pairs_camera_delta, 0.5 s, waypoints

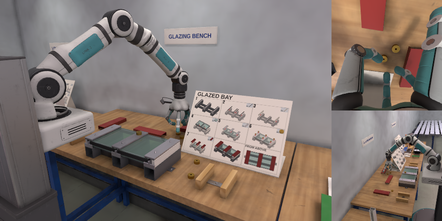R 72 76 1244, 1 95 30, 98 -7 19, 38, tips 0 -27 132, 113 -37 129, 16 22 132, -16 22 132, -112 -37 129. Base. Camera 512, -2 -95 -30

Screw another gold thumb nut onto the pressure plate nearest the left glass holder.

position x=+13 y=+39 z=-6 rotation rx=-0.2 ry=+4.5 rz=+0.7 grip=+1 thumb thumb_x=+0 thumb_y=-1 thumb_z=+0 index index_x=+0 index_y=+0 index_z=+0 middle middle_x=+0 middle_y=+0 middle_z=+0 ring ring_x=+0 ring_y=+0 ring_z=+0 little little_x=+0 little_y=+0 little_z=+0 | base forward=+0 left=+0 turn_left=+0.0
